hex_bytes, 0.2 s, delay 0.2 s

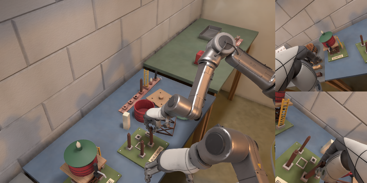R 59 843 722, -1 100 0, -82 0 57, 0, tips 17 41 133, 17 62 135, 7 49 68, -12 47 60. L 93 639 369, 0 100 0, 97 0 -24, 104, tips 9 10 133, 25 -112 135, 6 -113 135, -11 -113 131. Base. Camera 969, 0 64 77, 100 1 0

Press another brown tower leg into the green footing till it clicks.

8037F38487F37F77F3FF780080180C800800800800800800800800800800800800800800800000800800800800800800800800800800800800800800800
